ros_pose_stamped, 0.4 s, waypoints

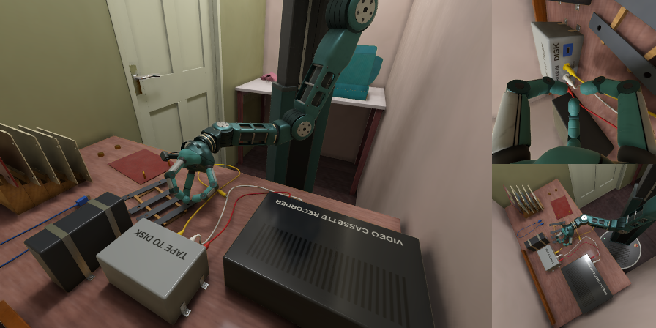R 283 -513 81, 75 -34 -56, -20 70 -69, 23, tips 0 -20 136, 17 10 137, -17 10 136. Base. Camera 716 -497 438, -82 25 -52, 29 96 1
pose: {position: {x: 0.2828, y: -0.5130, z: 0.0806}, orientation: {x: -0.245, y: 0.850, z: -0.301, w: 0.356}}
gripper: {position: 0.0227}
thumb: {thumb_x: 0.0000, thumb_y: -0.0196, thumb_z: 0.1364}
index: {index_x: 0.0170, index_y: 0.0098, index_z: 0.1366}
middle: {middle_x: -0.0171, middle_y: 0.0098, middle_z: 0.1363}
base: {forward: 0.0000, left: 0.0000, turn_left: 0.000}

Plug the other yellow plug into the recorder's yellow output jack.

pose: {position: {x: 0.2365, y: -0.4940, z: 0.0991}, orientation: {x: -0.342, y: 0.899, z: -0.226, w: 0.153}}
thumb: {thumb_x: 0.0000, thumb_y: -0.0197, thumb_z: 0.1364}
index: {index_x: 0.0166, index_y: 0.0099, index_z: 0.1359}
middle: {middle_x: -0.0170, middle_y: 0.0097, middle_z: 0.1364}
base: {forward: 0.0002, left: 0.0000, turn_left: 0.000}
